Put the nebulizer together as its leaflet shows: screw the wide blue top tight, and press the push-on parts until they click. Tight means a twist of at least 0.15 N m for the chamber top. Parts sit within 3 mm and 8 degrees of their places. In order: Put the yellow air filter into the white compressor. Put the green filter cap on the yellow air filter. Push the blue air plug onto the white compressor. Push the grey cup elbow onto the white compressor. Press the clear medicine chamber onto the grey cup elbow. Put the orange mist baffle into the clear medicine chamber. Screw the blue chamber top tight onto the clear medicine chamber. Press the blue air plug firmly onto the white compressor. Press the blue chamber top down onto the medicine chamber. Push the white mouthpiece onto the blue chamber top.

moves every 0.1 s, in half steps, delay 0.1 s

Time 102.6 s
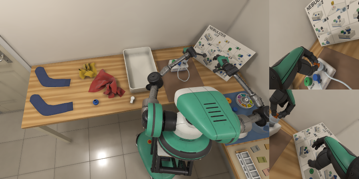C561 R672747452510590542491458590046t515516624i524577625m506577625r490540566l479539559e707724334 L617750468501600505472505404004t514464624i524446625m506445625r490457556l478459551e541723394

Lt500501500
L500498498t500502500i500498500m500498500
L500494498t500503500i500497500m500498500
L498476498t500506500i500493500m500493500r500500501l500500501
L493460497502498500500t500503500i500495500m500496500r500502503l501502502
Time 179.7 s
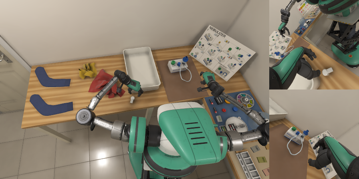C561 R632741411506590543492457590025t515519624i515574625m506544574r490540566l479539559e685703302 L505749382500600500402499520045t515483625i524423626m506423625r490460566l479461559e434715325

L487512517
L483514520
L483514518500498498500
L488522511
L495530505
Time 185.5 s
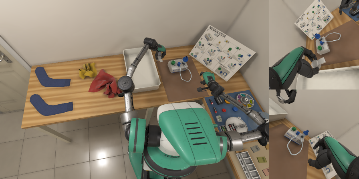C561 R633742411507590543492457590025t515519624i515574625m506544574r490540566l479539559e686703302 L554731453500600500412500452024t515473624i523434625m506433625r490457556l478459551e493703374

B521477472
B527470464
B531466459
B531465458
B529468461
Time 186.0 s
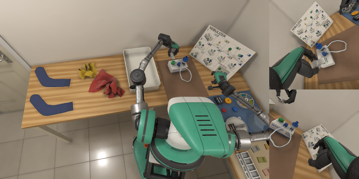C561 R662742413511590542503458591025t515519624i515574625m506544574r490540566l479539559e704703297 L590731464500600500407500462024t515473624i523434625m506433625r490457556l478459551e522703393

B523474468
B515483478
B507492489
hold
hold
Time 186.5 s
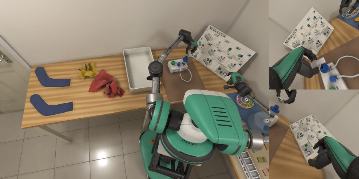C561 R684742411514590541511458590025t515519624i515574625m506544574r490540566l479539559e713703293 L616731468500600500404500470024t515473624i523434625m506433625r490457556l478459551e538703402

hold
hold
hold
hold
hold
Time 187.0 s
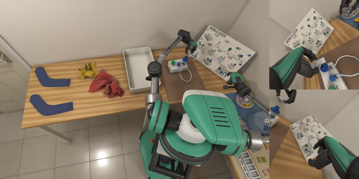C561 R683742411515590541511458590025t515519624i515574625m506544574r490540566l479539559e713703293 L615731468500600500405500470024t515473624i523434625m506433625r490457556l478459551e538703402

hold
L496516499499496496500
L496532499499494494500
L496536499
L498526500
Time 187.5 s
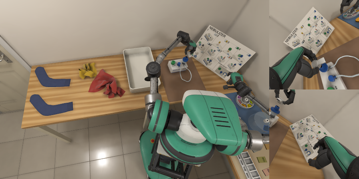C561 R683742411515590541510458590025t515519624i515574625m506544574r490540566l479539559e713703293 L614735468503600500405502468024t515473624i523434625m506433625r490457556l478459551e534706402

L500514498
hold
hold
hold
L500500502
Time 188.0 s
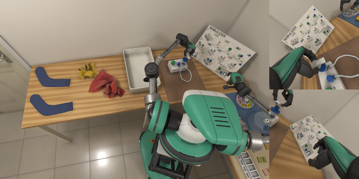C561 R683742411515590541510458590025t515519624i515574625m506544574r490540566l479539559e713703293 L614738467503600500405503468024t515473624i523434625m506433625r490457556l478459551e533707402

L501504504
L502508502500498498500
L500510500
L500510498500500500500
L498512500
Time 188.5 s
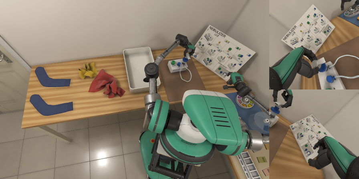C561 R683742411515590541510458590025t515519624i515574625m506544574r490540566l479539559e713703293 L614740468503600499406503467024t515473624i523434625m506433625r490457556l478459551e533708402

L500514500
L500514500
hold
hold
hold
